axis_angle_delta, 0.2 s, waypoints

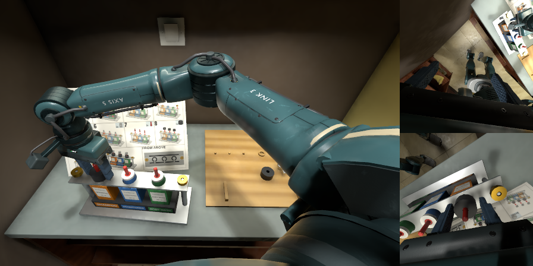R 504 -3 143, 0 -1 -100, 78 63 -1, 53. L 331 253 542, 0 0 -100, 0 -100 0, 110. Base. Head -35 41. Camera 98 -48 551, 61 -43 -66, -58 -82 0

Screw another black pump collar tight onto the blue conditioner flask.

right position: 0.0 0.0 0.8; rotation: -0.33 -0.13 -0.94 0.1
left position: 0.0 0.0 0.0
base: 0.0 0.0 0.0
head: 0.1 -0.1
